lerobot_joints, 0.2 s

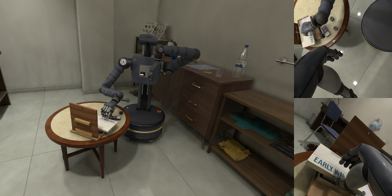R joints 25 34 -41 108 -22 -68 68, 618 -230 540, 54 -16 -83, 79 -24 56, 31, tips 15 23 124, 21 70 125, 4 70 125, -13 70 122, -28 73 109. L joints 131 35 -100 110 126 -87 -12, 378 120 827, -4 53 -85, -7 85 53, 96, tips 15 12 123, 21 -106 124, 4 -106 125, -13 -107 122, -28 -104 102. Torso joints 341. Base. Camera 1665 90 1199, -91 -3 -41, -7 99 9
{"right_j1.pos": 24.6, "right_j2.pos": 33.7, "right_j3.pos": -41.4, "right_j4.pos": 108.0, "right_j5.pos": -21.9, "right_j6.pos": -68.5, "right_j7.pos": 67.8, "right_grip.pos": 33, "right_thumb_x.pos": 15.2, "right_thumb_y.pos": 23.3, "right_thumb_z.pos": 124.3, "right_index_x.pos": 21.1, "right_index_y.pos": 69.5, "right_index_z.pos": 125.2, "right_middle_x.pos": 4.4, "right_middle_y.pos": 69.7, "right_middle_z.pos": 125.1, "right_ring_x.pos": -12.9, "right_ring_y.pos": 69.8, "right_ring_z.pos": 121.9, "right_little_x.pos": -27.5, "right_little_y.pos": 72.5, "right_little_z.pos": 108.9, "left_j1.pos": 130.7, "left_j2.pos": 35.0, "left_j3.pos": -99.6, "left_j4.pos": 110.1, "left_j5.pos": 126.4, "left_j6.pos": -87.4, "left_j7.pos": -12.3, "left_grip.pos": 100, "left_thumb_x.pos": 15.1, "left_thumb_y.pos": 12.0, "left_thumb_z.pos": 123.1, "left_index_x.pos": 21.1, "left_index_y.pos": -105.7, "left_index_z.pos": 124.2, "left_middle_x.pos": 4.0, "left_middle_y.pos": -106.2, "left_middle_z.pos": 125.3, "left_ring_x.pos": -12.5, "left_ring_y.pos": -106.9, "left_ring_z.pos": 121.6, "left_little_x.pos": -28.1, "left_little_y.pos": -104.4, "left_little_z.pos": 102.2, "t1.pos": 341.0, "forward.pos": 0.0, "left.pos": 0.0, "turn_left.pos": 0.0}

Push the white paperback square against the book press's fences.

{"right_j1.pos": 28.4, "right_j2.pos": 27.4, "right_j3.pos": -42.4, "right_j4.pos": 105.9, "right_j5.pos": -22.0, "right_j6.pos": -74.4, "right_j7.pos": 65.0, "right_grip.pos": 32, "right_thumb_x.pos": 15.3, "right_thumb_y.pos": 23.9, "right_thumb_z.pos": 124.3, "right_index_x.pos": 21.2, "right_index_y.pos": 69.5, "right_index_z.pos": 125.2, "right_middle_x.pos": 4.5, "right_middle_y.pos": 69.9, "right_middle_z.pos": 124.8, "right_ring_x.pos": -12.9, "right_ring_y.pos": 69.7, "right_ring_z.pos": 121.4, "right_little_x.pos": -27.6, "right_little_y.pos": 72.7, "right_little_z.pos": 108.9, "left_j1.pos": 130.6, "left_j2.pos": 35.0, "left_j3.pos": -99.7, "left_j4.pos": 110.0, "left_j5.pos": 126.4, "left_j6.pos": -87.4, "left_j7.pos": -12.4, "left_grip.pos": 100, "left_thumb_x.pos": 15.1, "left_thumb_y.pos": 12.0, "left_thumb_z.pos": 123.1, "left_index_x.pos": 21.1, "left_index_y.pos": -105.7, "left_index_z.pos": 124.2, "left_middle_x.pos": 4.0, "left_middle_y.pos": -106.2, "left_middle_z.pos": 125.3, "left_ring_x.pos": -12.5, "left_ring_y.pos": -106.9, "left_ring_z.pos": 121.6, "left_little_x.pos": -28.1, "left_little_y.pos": -104.4, "left_little_z.pos": 102.2, "t1.pos": 341.0, "forward.pos": 0.0, "left.pos": 0.0, "turn_left.pos": 0.0}
